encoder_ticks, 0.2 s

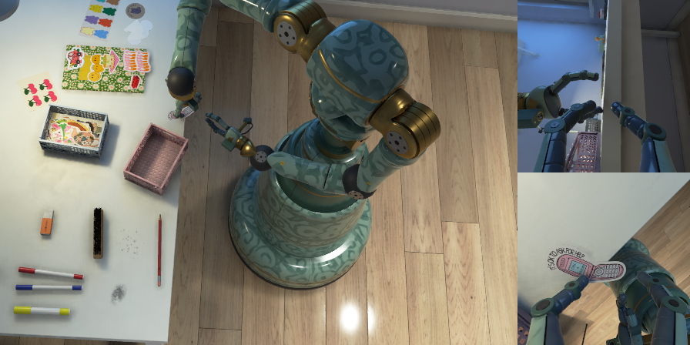R joints 22 77 -41 121 -109 83 37, 265 -293 13, -14 -1 -99, -99 -5 14, 45, tips 0 -19 96, 0 37 97. L joints 13 0 -63 80 -63 19 67, 236 -244 1, 17 -99 0, 0 0 -100, 14, tips 0 12 97, 0 -12 97. Torso joints 302. Camera 865 349 1669, -34 -22 -91, -72 68 11
2302,2924,1581,3427,805,2988,2463,45,0,-19,96,0,37,97,2192,2044,1331,2958,1327,2269,2814,14,0,12,97,0,-12,97,302

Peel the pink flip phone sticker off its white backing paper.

2302,2922,1580,3425,804,2989,2463,50,0,-22,97,0,39,97,2192,2045,1330,2959,1326,2269,2815,13,0,12,97,0,-12,97,302
